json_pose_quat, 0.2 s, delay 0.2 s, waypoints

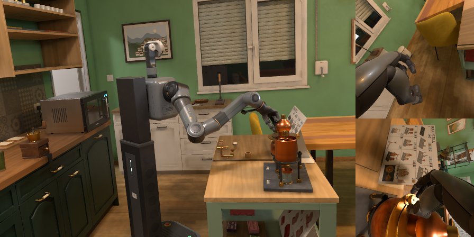R 378 -643 1011, 3 -49 -87, 100 9 -2, 28, tips 17 24 124, 26 69 125, 6 68 124, -13 41 63. L 521 351 1057, 0 0 -100, -100 9 0, 17, tips 17 -23 108, 26 -69 109, 6 -44 75, -13 -40 67. Base. Camera -1165 -1654 1464, 63 75 -20, 75 -65 -8
{"right": {"position": [0.378, -0.643, 1.011], "rotation": [0.182, 0.650, 0.717, -0.176], "gripper": 0.028, "thumb": [0.017, 0.024, 0.124], "index": [0.026, 0.069, 0.125], "middle": [0.006, 0.068, 0.124], "ring": [-0.013, 0.041, 0.063]}, "left": {"position": [0.521, 0.351, 1.057], "rotation": [0.001, 0.676, -0.737, -0.001], "gripper": 0.017, "thumb": [0.017, -0.023, 0.108], "index": [0.026, -0.069, 0.109], "middle": [0.006, -0.044, 0.075], "ring": [-0.013, -0.040, 0.067]}, "base": [0.000, 0.000, 0.000]}

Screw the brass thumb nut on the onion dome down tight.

{"right": {"position": [0.375, -0.645, 1.007], "rotation": [0.210, 0.486, 0.840, -0.120], "thumb": [0.017, 0.023, 0.124], "index": [0.025, 0.070, 0.125], "middle": [0.006, 0.069, 0.124], "ring": [-0.013, 0.040, 0.067]}, "left": {"position": [0.521, 0.351, 1.056], "rotation": [0.000, 0.675, -0.738, -0.001], "gripper": 0.018, "middle": [0.006, -0.044, 0.074], "ring": [-0.013, -0.040, 0.066]}, "base": [0.000, 0.000, 0.001]}
